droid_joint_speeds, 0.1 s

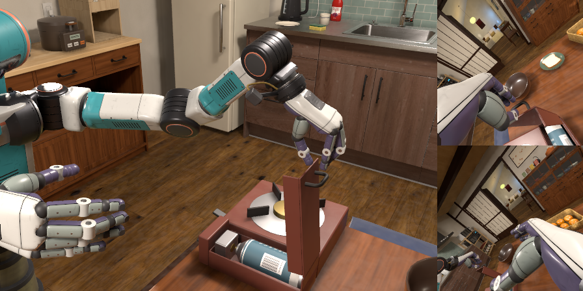R joints 62 15 3 111 57 -85 79, 602 -109 446, 18 97 -14, 98 -19 -4, 93, tips 15 -10 122, 21 103 119, 4 105 123, -13 105 119, -28 101 98. L joints 96 27 -38 60 37 -94 17, 743 293 348, 3 8 -100, -99 -13 -4, 15, tips 14 -33 121, 21 -62 123, 4 -63 123, -13 -65 119, -29 -62 108. Torso joints 264. Camera 969 -371 721, -50 74 -45, 83 56 0

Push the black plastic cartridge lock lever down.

[0.01, 0.01, 0.01, -0.01, 0.01, 0.00, 0.00, 0.00, 0.000, 0.000, 0.000, 0.000, 0.000, 0.000, 0.000, 0.000, 0.000, 0.000, 0.000, 0.000, 0.000, 0.000, 0.000, -0.34, 0.50, 0.03, 1.18, 0.22, -0.17, 0.47, 0.78, 0.000, 0.000, 0.000, 0.000, 0.000, 0.000, 0.001, 0.009, 0.000, 0.000, 0.000, 0.000, 0.000, 0.000, 0.000, -0.004]
